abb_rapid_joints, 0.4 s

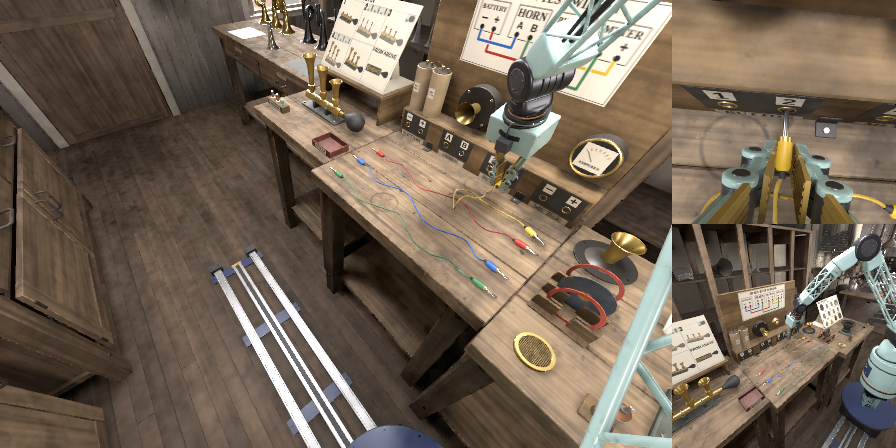R joints -6 33 108 -28 28 64, 838 17 72, 27 -19 -95, -56 -83 1, 16. Torso joints 26. Camera 53 239 603, 61 25 -75, 37 -93 0
MoveAbsJ [-6.4,32.7,107.8,-27.8,27.8,63.6], vmax, fine, tool0;
g_MoveTo 15.5;
Set_torso [25.7];

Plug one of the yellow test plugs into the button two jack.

MoveAbsJ [-5.5,33.6,106.1,-27.1,27.8,61.9], vmax, fine, tool0;
g_MoveTo 0.1;
